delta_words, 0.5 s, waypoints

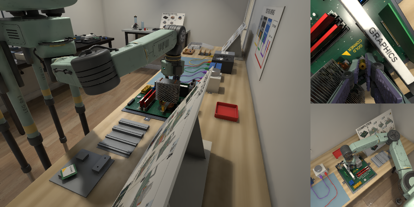R 74 347 687, 0 100 0, 88 0 47, 11. Base. Camera 410, 0 51 86, 100 -1 0

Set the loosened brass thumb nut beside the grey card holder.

R left 6 up 117 near 3 cw 2 close 4
